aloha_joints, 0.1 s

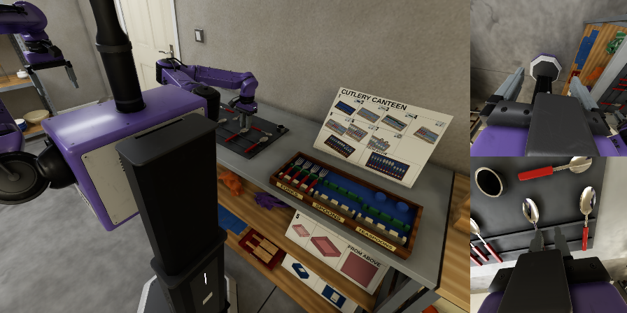R joints 97 6 -84 128 118 -96 -15, 146 -566 940, -1 0 -100, -100 -1 1, 25. L joints 146 2 41 71 8 -101 69, 523 39 1182, 0 0 -100, 0 -100 0, 94. Torso joints 757. Base. Camera -465 210 1486, 52 -60 -60, -74 -67 3
[2.546, 0.033, 0.721, 1.236, 0.140, -1.760, 1.208, 1.00, 1.685, 0.103, -1.465, 2.231, 2.052, -1.681, -0.258, 0.26, 0.757, 0.000, 0.000, 0.000]

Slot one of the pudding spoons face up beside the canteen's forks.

[2.546, 0.033, 0.721, 1.237, 0.140, -1.759, 1.207, 1.00, 1.714, -0.059, -1.428, 2.172, 2.016, -1.651, -0.044, 0.26, 0.757, 0.000, 0.000, 0.000]
